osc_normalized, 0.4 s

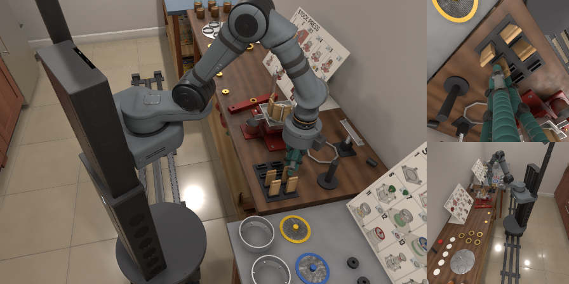R 354 -368 882, 0 0 -100, -89 45 0, 14. Base. Camera -219 -708 1648, 42 55 -72, 79 -62 -1

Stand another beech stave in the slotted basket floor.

[0.308, 0.091, 0.268, 0.013, 0.022, -0.001, 1.00, 0.000, 0.000, 0.000]
